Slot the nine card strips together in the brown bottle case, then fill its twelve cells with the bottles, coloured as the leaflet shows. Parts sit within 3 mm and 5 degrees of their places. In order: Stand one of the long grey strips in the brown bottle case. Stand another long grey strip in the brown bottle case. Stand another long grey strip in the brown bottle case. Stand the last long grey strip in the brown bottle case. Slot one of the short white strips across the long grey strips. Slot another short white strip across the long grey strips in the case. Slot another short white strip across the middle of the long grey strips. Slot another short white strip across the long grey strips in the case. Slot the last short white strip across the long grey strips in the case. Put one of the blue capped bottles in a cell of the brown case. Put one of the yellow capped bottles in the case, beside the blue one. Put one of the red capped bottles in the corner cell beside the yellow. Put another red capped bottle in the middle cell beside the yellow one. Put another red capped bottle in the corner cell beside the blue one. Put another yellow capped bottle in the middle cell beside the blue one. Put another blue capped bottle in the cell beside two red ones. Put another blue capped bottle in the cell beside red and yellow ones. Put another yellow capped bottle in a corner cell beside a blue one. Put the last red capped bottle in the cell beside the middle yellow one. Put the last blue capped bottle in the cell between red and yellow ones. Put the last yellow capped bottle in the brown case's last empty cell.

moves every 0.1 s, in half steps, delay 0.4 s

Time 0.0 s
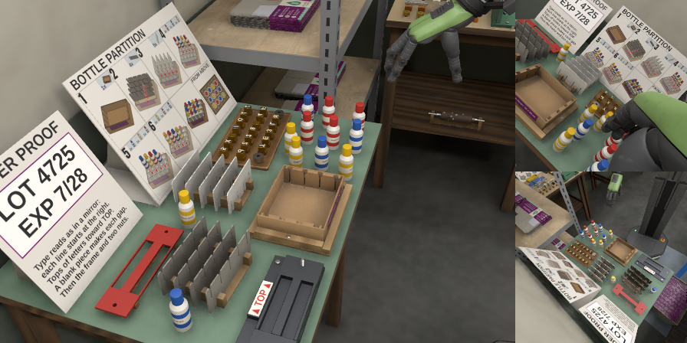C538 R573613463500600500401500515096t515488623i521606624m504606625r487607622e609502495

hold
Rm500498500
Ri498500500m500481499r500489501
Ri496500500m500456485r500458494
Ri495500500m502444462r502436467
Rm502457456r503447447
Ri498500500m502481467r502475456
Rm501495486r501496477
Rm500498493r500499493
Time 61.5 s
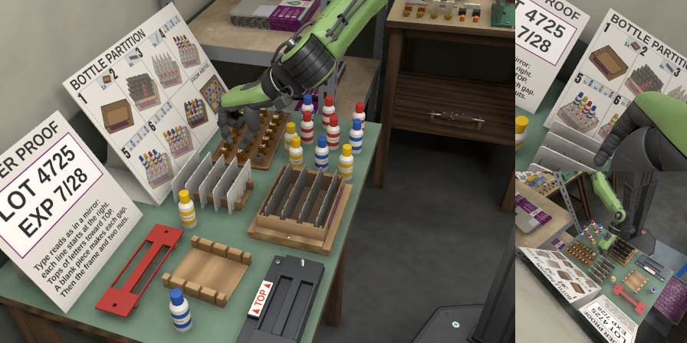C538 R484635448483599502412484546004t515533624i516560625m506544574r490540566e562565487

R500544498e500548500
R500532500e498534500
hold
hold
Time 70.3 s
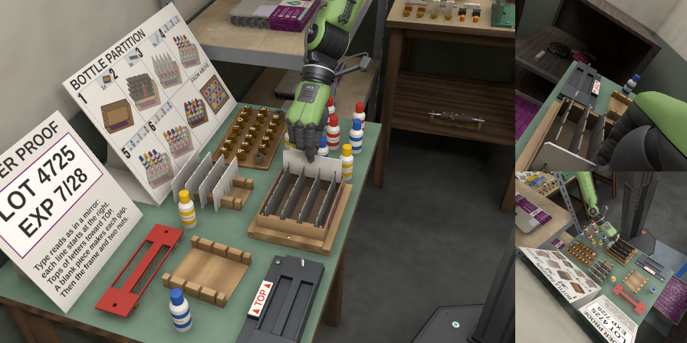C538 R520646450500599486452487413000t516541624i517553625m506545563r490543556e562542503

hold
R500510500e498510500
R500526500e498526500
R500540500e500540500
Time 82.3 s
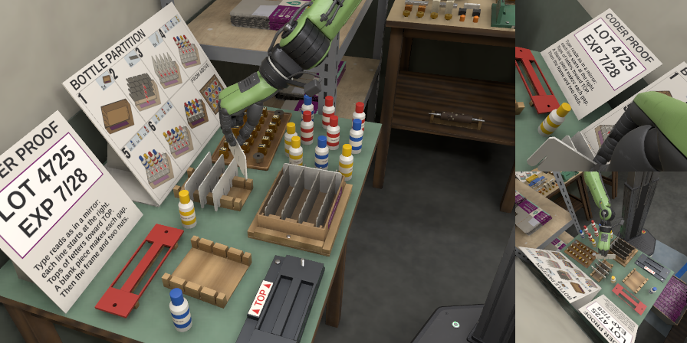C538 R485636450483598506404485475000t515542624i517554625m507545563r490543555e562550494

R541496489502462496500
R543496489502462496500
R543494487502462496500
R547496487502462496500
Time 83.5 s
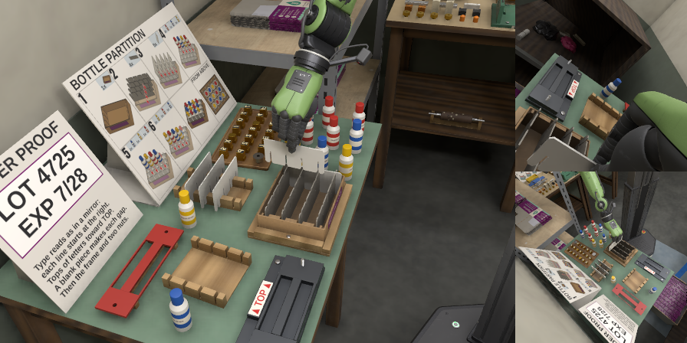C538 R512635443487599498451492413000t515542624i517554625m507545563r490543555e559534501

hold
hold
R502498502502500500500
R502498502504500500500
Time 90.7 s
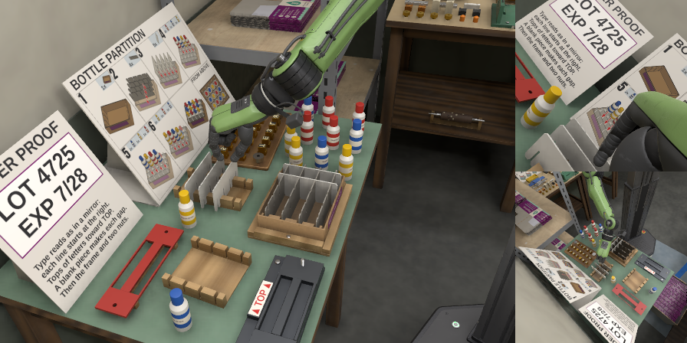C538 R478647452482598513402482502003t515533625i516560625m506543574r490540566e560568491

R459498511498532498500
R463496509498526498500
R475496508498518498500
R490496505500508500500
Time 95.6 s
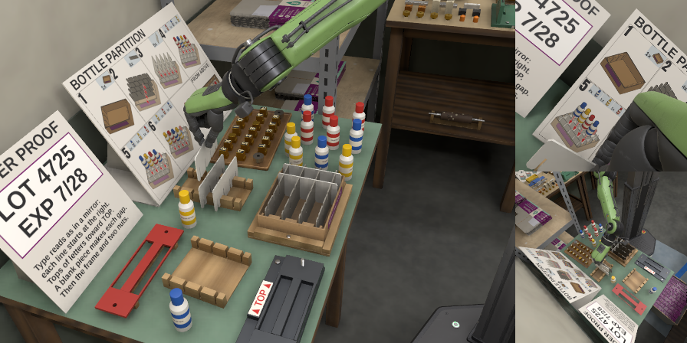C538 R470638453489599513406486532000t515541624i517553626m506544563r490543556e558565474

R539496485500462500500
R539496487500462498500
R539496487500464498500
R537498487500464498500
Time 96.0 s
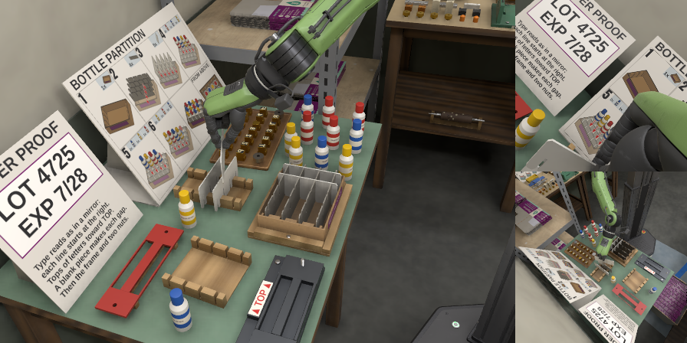C538 R478637449485598509401484506000t515541624i517553626m506544563r490543556e562559485

R537496485500462498500
R537496487500462498500
R537494487500462498500
R537494487500462498500
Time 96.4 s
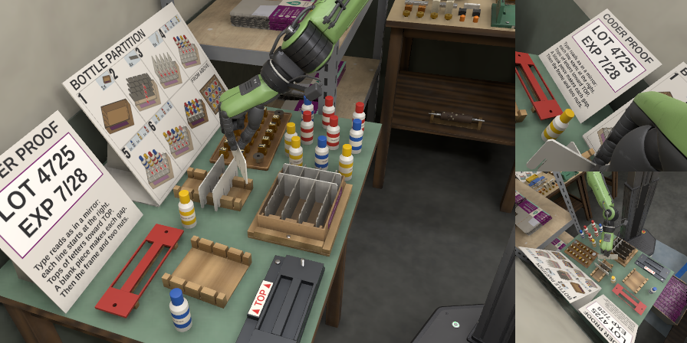C538 R486636447484598506403485480000t515541624i517553626m506544563r490543556e564553492

R537494485500462498500
R537494485500462500500
R539494485500462500500
R541494485500462500500t503511496
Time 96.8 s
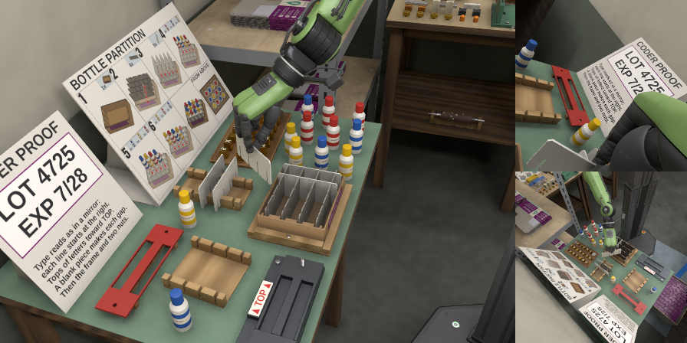C538 R493635443484599502412486454000t515541624i517553626m506544563r490543556e563547496

R543494485500462500500
R543494485500464500500
R543494485498468500500
R541492483498476500500
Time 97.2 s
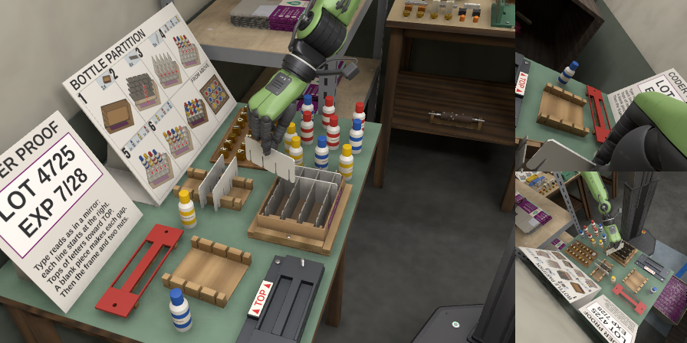C538 R501634440484599497428486432000t515541624i517553626m506544563r490543556e562541499

R539492485498484498500
R525496492500492498500
R510498497
hold
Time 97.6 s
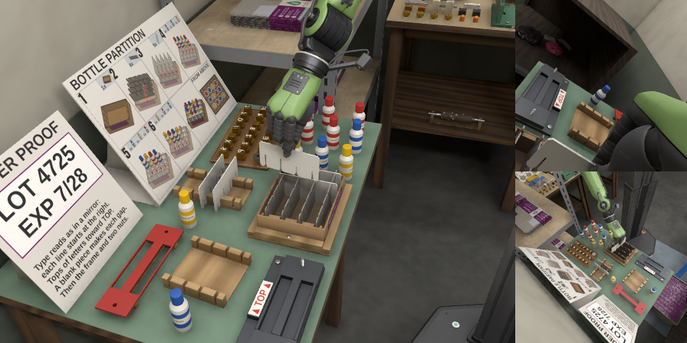C538 R509633437485599493447486416000t516541624i517553626m506544563r490543556e561537500

R498500500
hold
hold
R500496498500496500500
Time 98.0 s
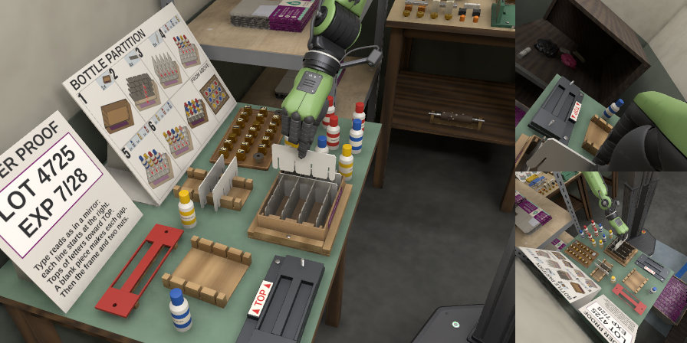C538 R515632435486599491453486413000t516541624i517553626m506544563r490543556e562535501

R498494496
R498496498502496500500
hold
hold
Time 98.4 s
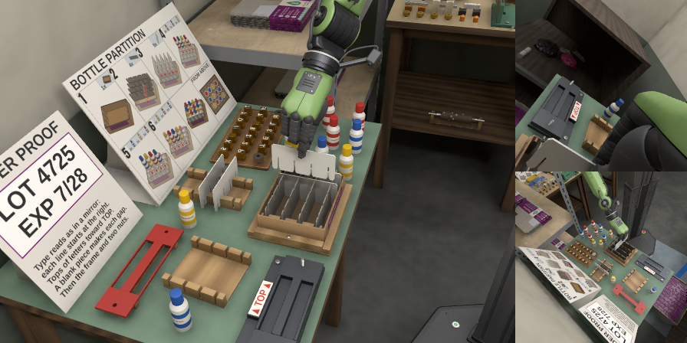C538 R515632435486599491453486413000t516541624i517553626m506544563r490543556e561535501

hold
R500504498e498506500
R500518498e498518500
R498536500e500536500
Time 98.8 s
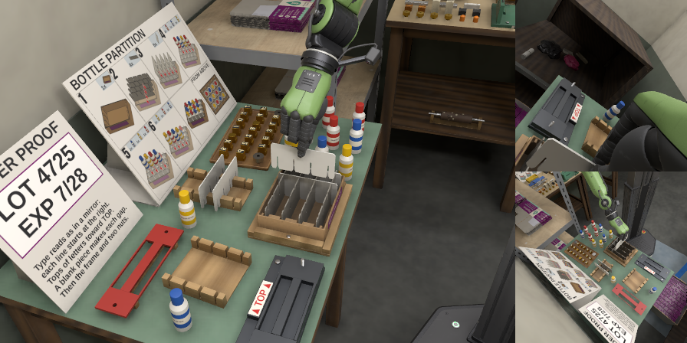C538 R514631435486599492456486412000t516541624i517553626m506544563r490543556e560534501

R498550500e506552500
R498554498e510558501
R500552498e508556501
R500544498e496542500
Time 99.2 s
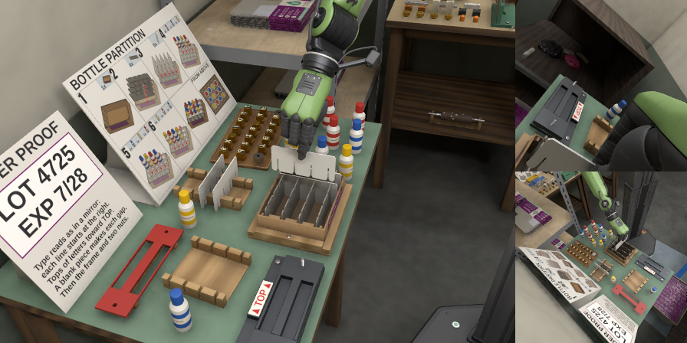C538 R514634434486599492456486411000t516541624i517553626m506544563r490543556e560535501

R500530498e492526499
Re496510500
R500500500
hold
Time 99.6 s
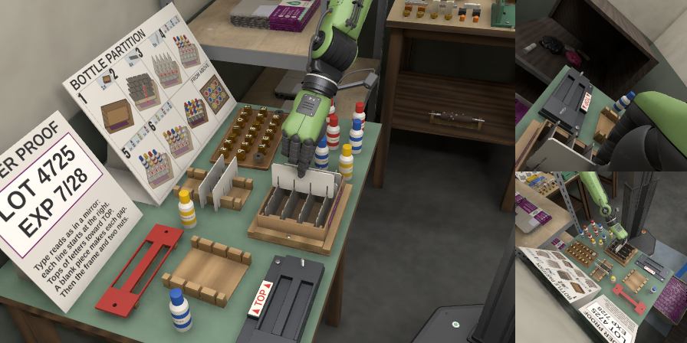C538 R514644435485599491455486412000t516541624i517553626m506544563r490543555e561546501

hold
hold
hold
R500504500
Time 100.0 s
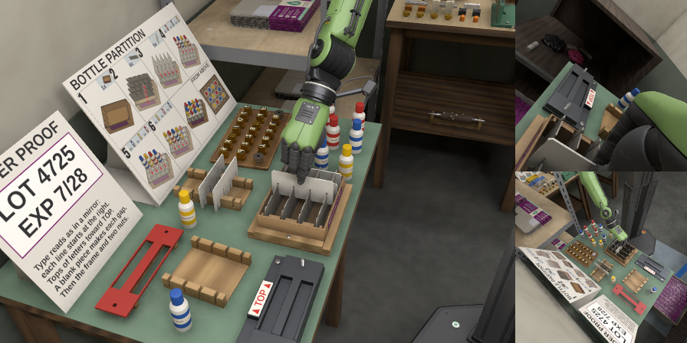C538 R514647434486599492456486411000t516541624i517553626m506544563r490543556e560549501

R500516500e502518500
R500530500e502532500
R500540498e500542500
R500536498e500538500
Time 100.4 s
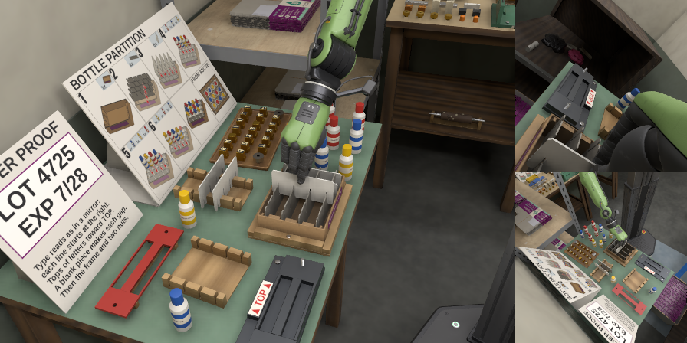C538 R514647434486599492456486411000t516541624i517553626m506544563r490543556e560549501

R500522498e500524500
hold
hold
hold
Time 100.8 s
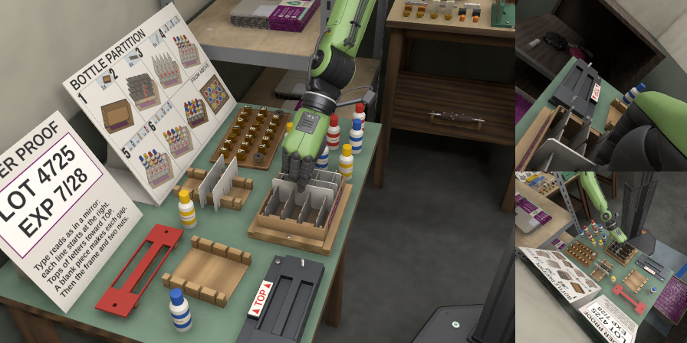C538 R514653434486599492456486412000t516541625i517553626m506544563r490543556e560555501

hold
Rt502508497i501493497
Rt500502499i500498499
R500500500t500499500i500501500
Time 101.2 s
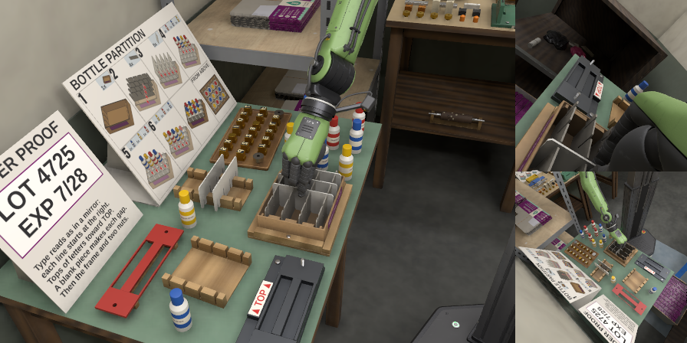C538 R514655434486599492456486411000t516541625i517552626m506544563r490543556e560558501

Rt500498500i500502500
Rt500497500i500503500
Rt500495500i499505500m500500501r500499501
Rt500494500i499506500m500500502r500498505
Rt500496500m500499507r500497506
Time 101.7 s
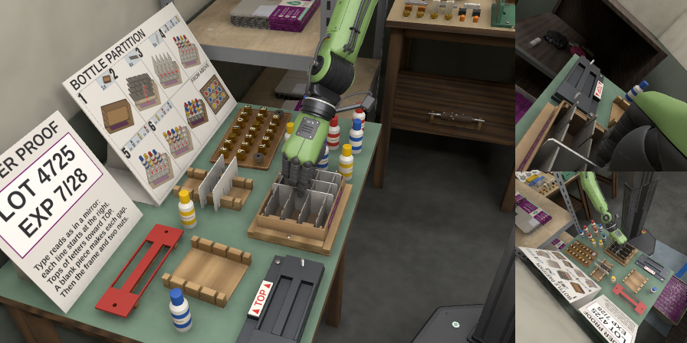C538 R514655434486599492456486411000t516539625i517554626m506544563r490543556e560558501

Rm500499505r500497507
Rm500498505r500499505
Rm500499504r500500504
hold
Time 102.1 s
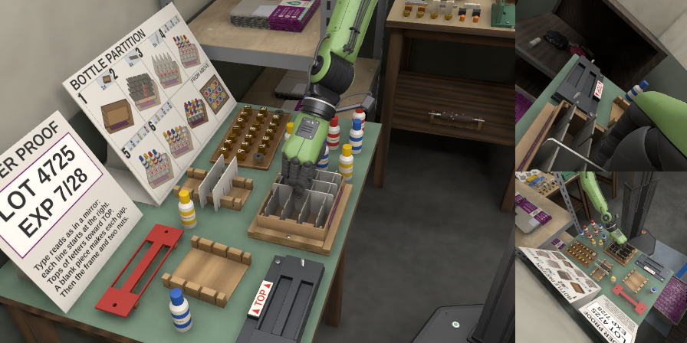C538 R514655434486599492456486411003t515534625i516559626m506544565r490542558e560558501

hold
R500494500498492500500m500501502r500500501
R498486500498482500500
R494478504500474500500
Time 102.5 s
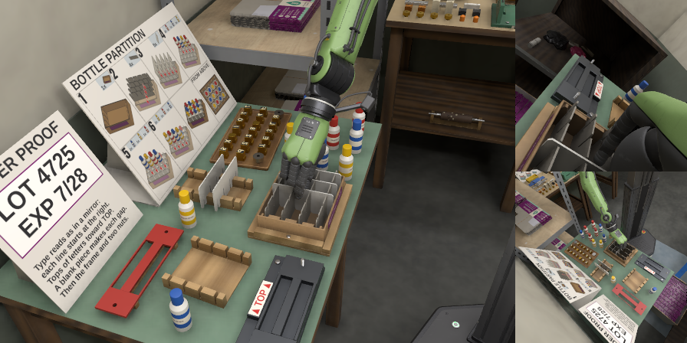C538 R514655434486599492456486411003t516533624i516561626m506542571r490540565e560558501

R488474505500470498500
R473468510507474492500
R457466515513484487500
R449474516519504487500
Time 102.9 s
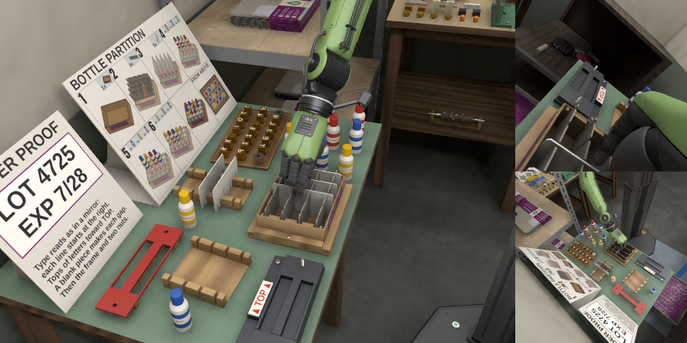C538 R514653434486599490463485408004t516533624i516561626m506543574r490540566e558556500

R451486514523520492500
R457494513520530499500
R465498511518534505500
R469500512511538509500
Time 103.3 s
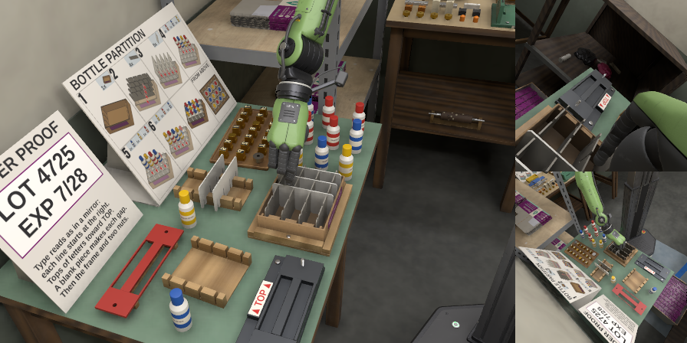C538 R508647437494600494476493403004t516533624i516561626m506543574r490540566e546544495

R473500510507538513500
R477500510503538512500
R481500511499536512500
R481500511497536512500
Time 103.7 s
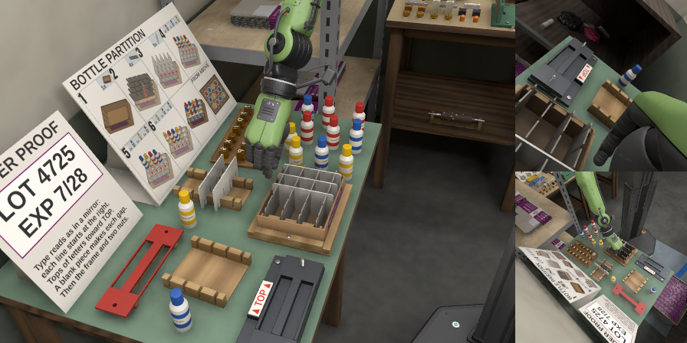C538 R499646440494599509456505410004t516533624i516561626m506543574r490540566e538537489

R481500509495538514500
R481500509493538514500
R481500509493536512500
R481500509493536510500
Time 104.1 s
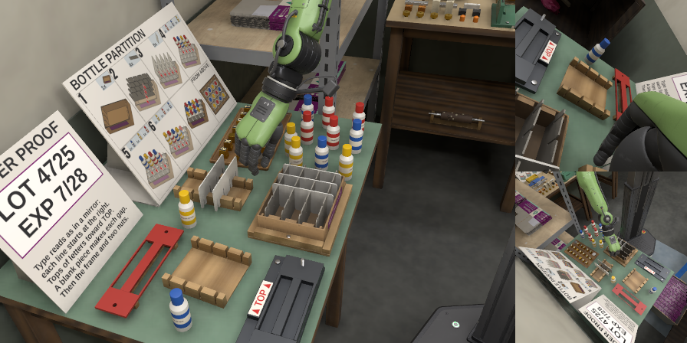C538 R494646443489599512434502425004t516533624i516561626m506543574r490540566e541539491

R479500509495538512500
R479502509495538512500
R477502508495538510500
R475500510495538510500
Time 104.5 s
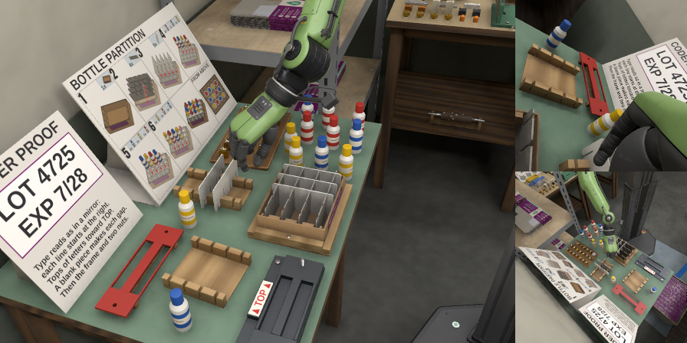C538 R490646445484598512416493446004t516533624i516561626m506543574r490540566e547547495

R475500508497538508500
R473500508499538508500
R471500508500538506500
R471500508500538504500
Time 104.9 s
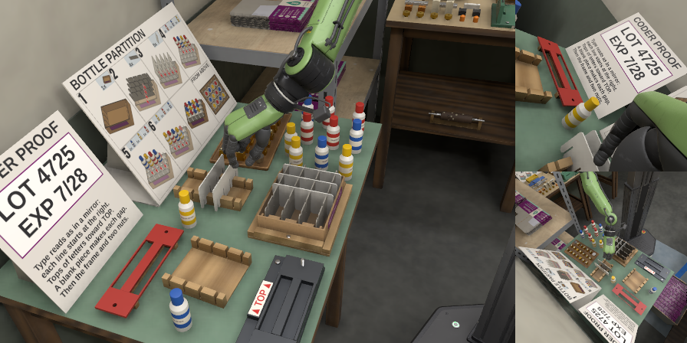C538 R486646447481597513406485471004t516533624i516561626m506543574r490540566e554558496

R471500510500538502500
R469498512500540502500
R467496512500540500500
R467496512502538498500
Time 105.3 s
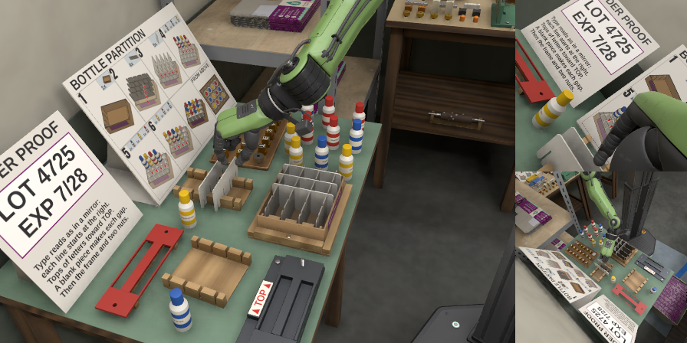C538 R480646449480597517402481497004t516533624i516561626m506543574r490540566e558570493

R469498512500536496500
R475498510500530498500
R481498509498522498500
R489496507500512500500
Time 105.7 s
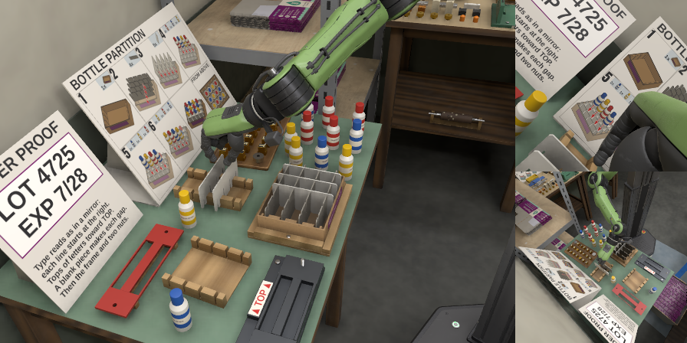C538 R474647451485597521405480525004t516533624i516561626m506543574r490540566e558580484

hold
hold
hold
R500514500498500498500
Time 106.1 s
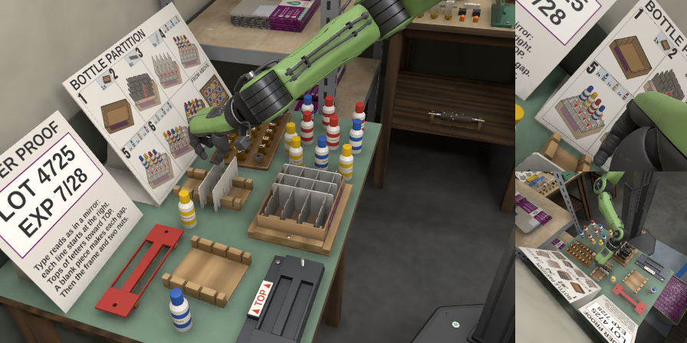C538 R470647453492597523411482543004t516533624i516561626m506543574r490540566e554585475

R498530500496500496500
R498538502494498496500
R500534502496498498500
R502528500496500498500
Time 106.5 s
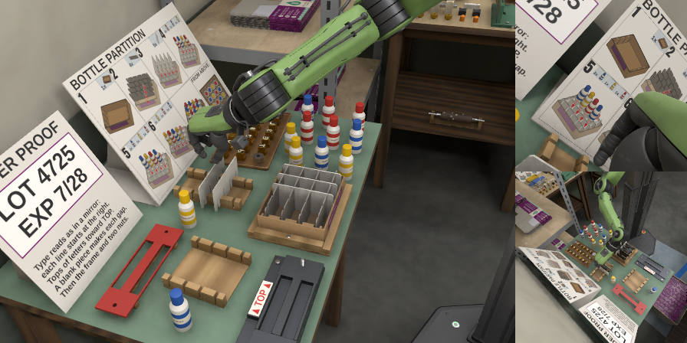C538 R470647453492597523412482543004t516533624i516561626m506543574r490540566e554585474

R500520500496500500500
R500510500
hold
hold
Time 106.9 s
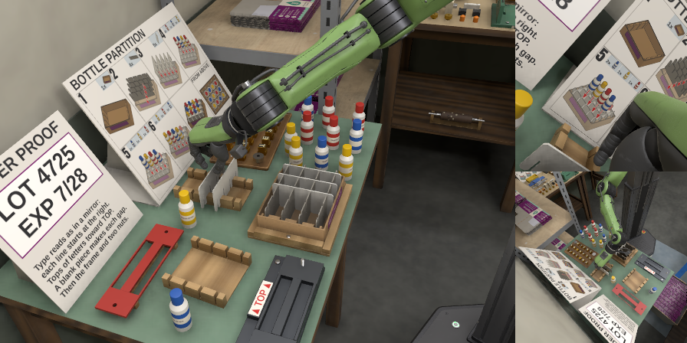C538 R469654453495598520411486543004t516533624i516561626m506543574r490540566e554588472

Rt499505500i500495500
Ri500494500
Rt499505500i500494500
Rt500505500i501494500
Rt501505500i501495500
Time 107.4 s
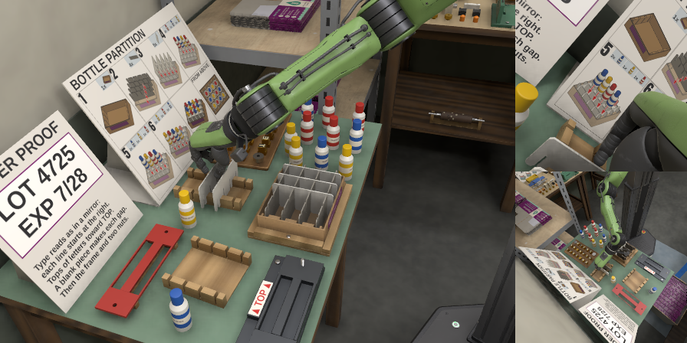C538 R470656453495598519411487543004t516533624i516561626m506543574r490540566e555588471

Rt500503499
Rt501505498i501493498r500500499
Rt501509496i501491496m500500497r500500497
Rt502513495i502489495
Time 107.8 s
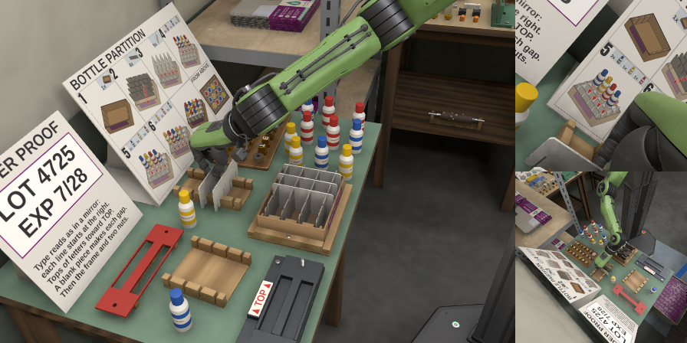C538 R470656453495598519411487543000t515538625i516555626m506543574r490540566e555588471

R500498500i501490496m500500497r500500497
R500490500t502514496i502491497m500500497r500500497e498490498
R500474500m500500497e500474498
R500456500m500500497r500500497e500460500
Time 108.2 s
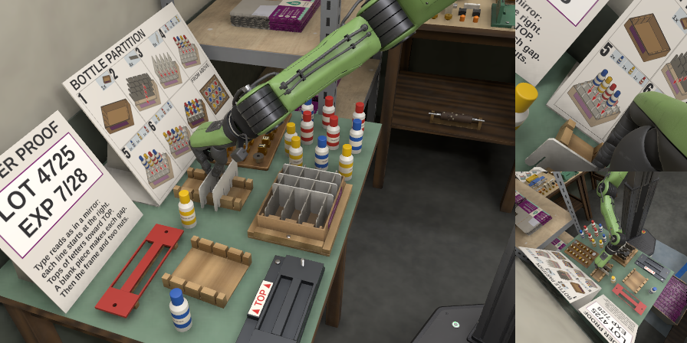C538 R469656453495598519411487543000t515539625i517551626m506543573r490540565e555588471

R500446500e500452502
R502442500t501514495i501489496m500500497r500501497e500450504
R500446500e500452502
R500456500e500454498
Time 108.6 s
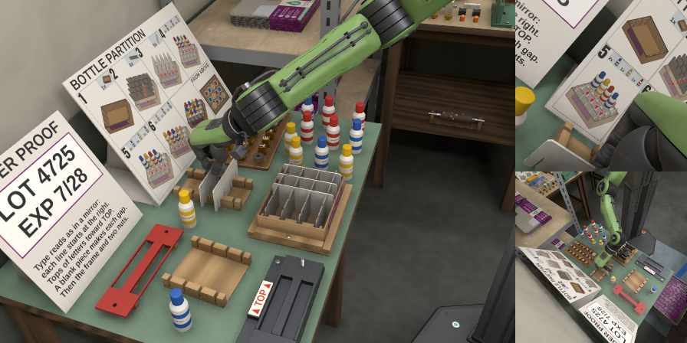C538 R469654453495598519411487543000t515539625i517550625m506543569r490540561e555586471

R500472500m500501498r500501498e500464494
Re500482496
hold
Rt502514495m500501498r500501499
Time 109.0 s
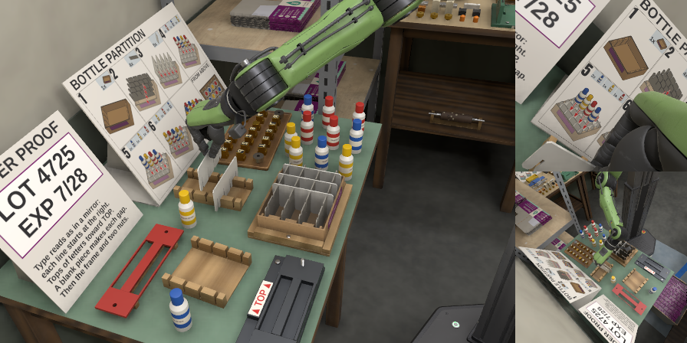C538 R469642453494598520411486543000t515540625i518551626m506543566r490541558e555576471

hold
hold
R517496489500494500500
R534492478500484500500
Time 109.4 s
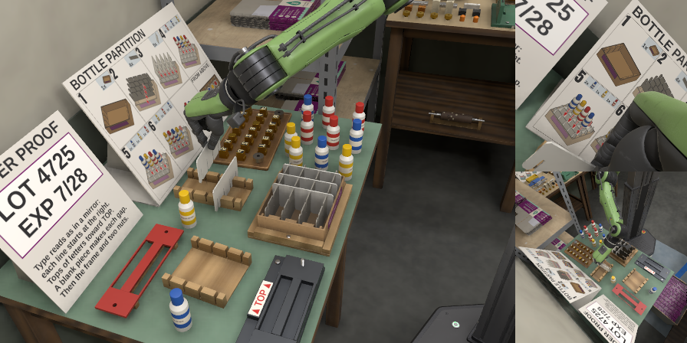C538 R469639453495598519411487543000t515540625i518551626m506544564r490542556e555572471

R542492475500474502500
R540494477500468502500
R538496477500464500500
R536496477500462500500
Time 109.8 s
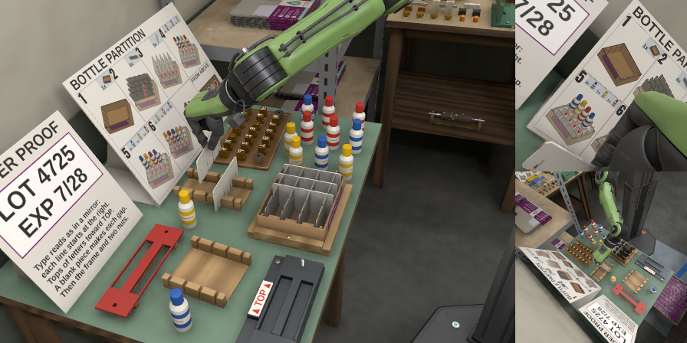C538 R470639452494598519410487542000t515540625i518551626m506545562r490543556e555572472

R536496477500460500500
R536498479500460500500
R534498480500460500500
R534498480500462498500
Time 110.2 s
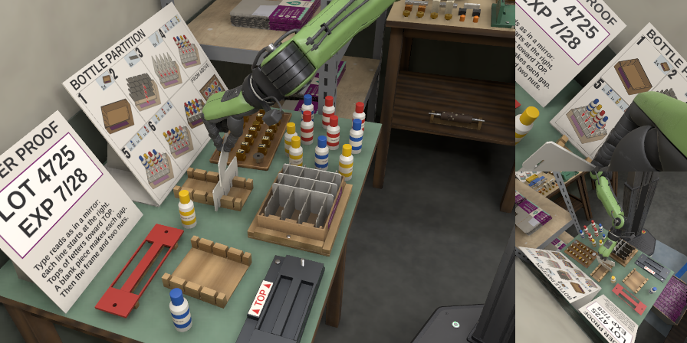C538 R478637448489598518404485522000t515540625i518551626m506545562r490543556e560568481

R534496480500462498500
R534496480500460498500t503514495i501490496
R534496480500460498500
R532496480500460498500
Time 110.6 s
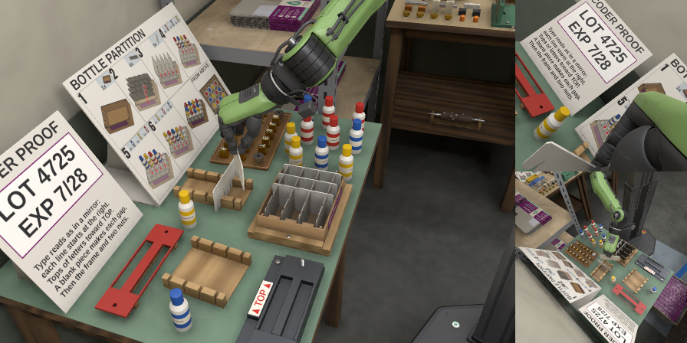C538 R485636443484598514401485494000t515540625i518551626m506545562r490543556e562562489

R532496480502462498500
R533496482502462498500
R534494480500460498500
R534494480500460498500
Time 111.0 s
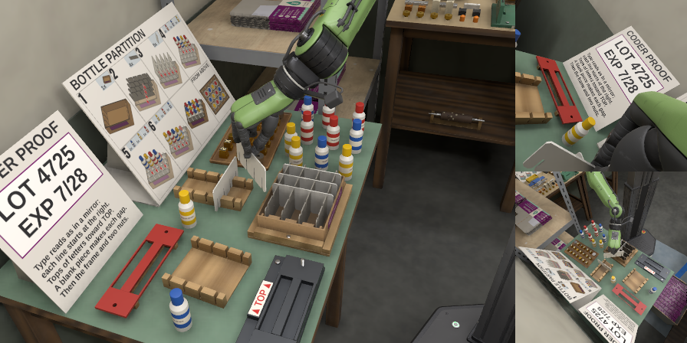C538 R491635439482598510407486467000t515539625i517551625m506545562r490543556e562555494

R534494480500460498500
R536494481500462500500
R536494479500464500500
R538492479498466500500
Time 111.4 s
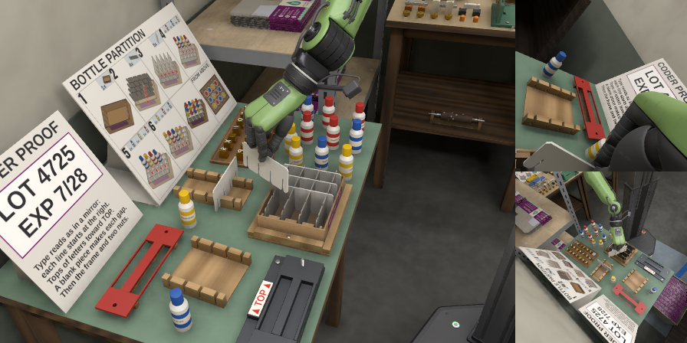C538 R498635435481598506419488442000t515539625i517550625m506545562r490543556e561549497

R538492479498474498500
R534492480498482498500
R523496488
hold
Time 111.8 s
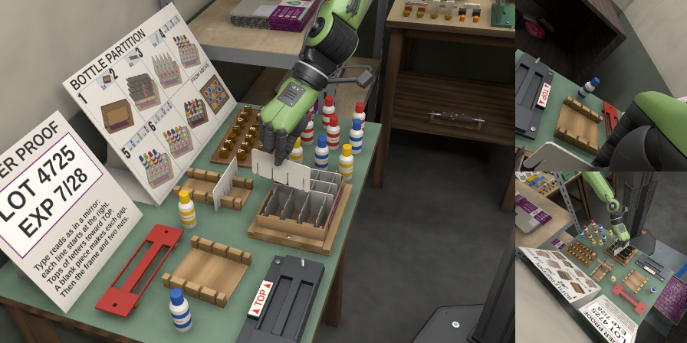C538 R505633431480598501438488423000t515539625i517550625m506545562r490543556e558543499

R502500500498500500500
hold
hold
R500500498
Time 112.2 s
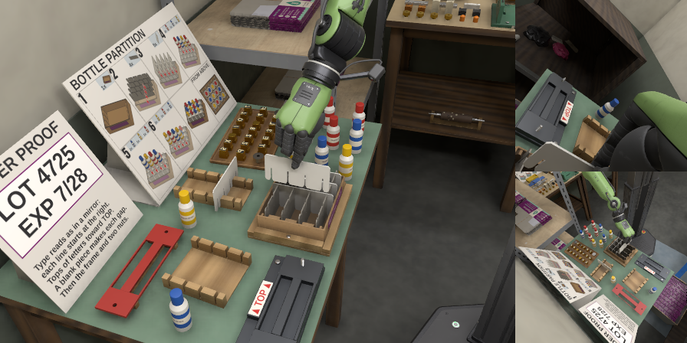C538 R511632427481598497449488415000t515539625i517550625m506545562r490543556e558541499

R500510498e498510500
R500526498t504515495i501492497e496526500
R498544500e502544500
R498552500e506554500
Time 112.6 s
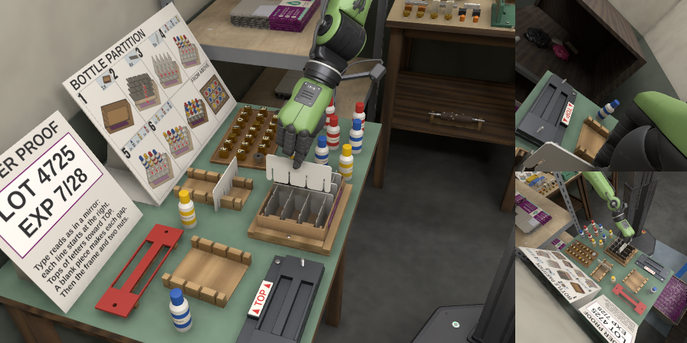C538 R512632427481598496449487415000t515539625i517550625m506545562r490543556e558541499

R500552498e506554500
R500542498e496542500
R500528498e492524499
hold
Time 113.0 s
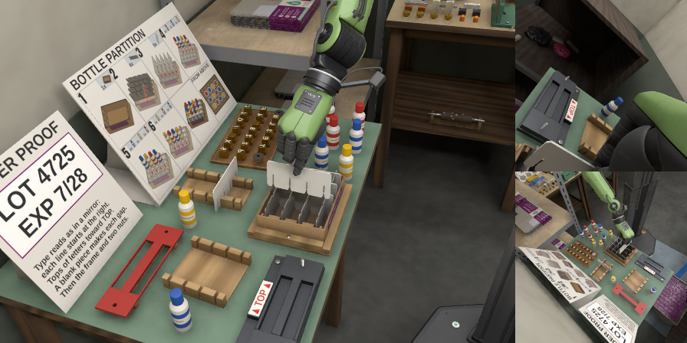C538 R512637427481598496449487415000t515539625i517550625m506545562r490543556e558546499

hold
hold
hold
hold
